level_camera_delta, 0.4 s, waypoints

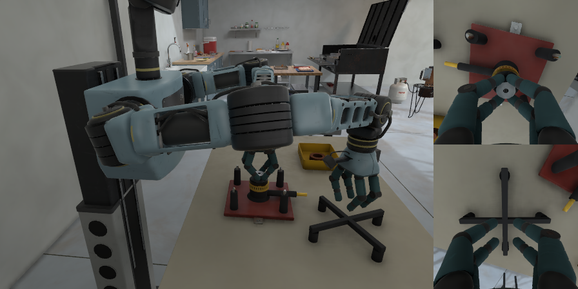R 314 379 566, 0 100 0, -30 0 95, 24, tips 19 -20 131, 19 20 131, -19 20 131, -19 -19 131. L 115 385 715, 0 100 0, -100 0 -7, 2, tips 19 8 129, 19 -10 129, -19 -9 129, -19 10 129. Base. Camera 474, -1 38 93, 100 2 0

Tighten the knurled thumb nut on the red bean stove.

R501500500500500500501t500499500i500500500m500500500r500500500 L500499500500616500498t499493497i500514493m500513494r500486493 B500500500
